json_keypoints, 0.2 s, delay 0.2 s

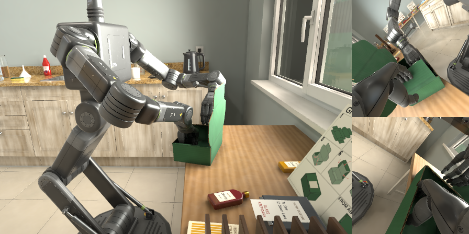R 347 -8 777, 0 1 -100, 8 100 1, 63, tips 16 8 124, 20 86 125, 4 85 125, -12 86 122, -27 89 109. L 425 118 864, -3 -18 -98, 17 97 -19, 44, tips 15 -16 124, 21 -74 125, 4 -76 125, -13 -78 121, -28 -79 109. Base. Camera 524 -955 1216, -21 93 -29, 98 21 -3
{"right": {"points": [346.8, -9.1, 896.7, 343.3, -49.6, 776.4, 349.7, 33.2, 777.0], "thumb": [16.2, 7.6, 124.0], "index": [19.6, 86.2, 125.4], "middle": [4.2, 84.8, 124.6], "ring": [-12.2, 86.0, 121.7], "little": [-27.5, 88.7, 108.9]}, "left": {"points": [429.0, 139.6, 982.0, 430.6, 148.3, 858.1, 419.9, 86.7, 870.0], "thumb": [15.0, -16.4, 124.4], "index": [21.3, -74.1, 125.2], "middle": [3.6, -75.9, 125.1], "ring": [-12.7, -77.7, 121.3], "little": [-27.6, -79.1, 109.4]}, "base": [0.0, 0.0, 0.000]}

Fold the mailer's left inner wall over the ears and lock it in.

{"right": {"points": [344.2, -10.5, 887.1, 340.6, -52.3, 767.5, 346.1, 28.8, 766.7], "thumb": [14.7, 8.9, 124.1], "index": [20.9, 84.6, 125.3], "middle": [4.3, 85.6, 125.1], "ring": [-12.1, 86.0, 121.7], "little": [-27.4, 89.4, 108.8]}, "left": {"points": [425.8, 115.5, 950.0, 430.5, 141.7, 828.3, 419.0, 75.9, 832.1], "thumb": [15.0, -17.2, 124.4], "index": [21.3, -77.5, 125.4], "middle": [3.4, -78.5, 125.3], "ring": [-12.7, -78.1, 121.4], "little": [-27.3, -79.1, 109.3]}, "base": [-0.1, 0.0, 0.000]}
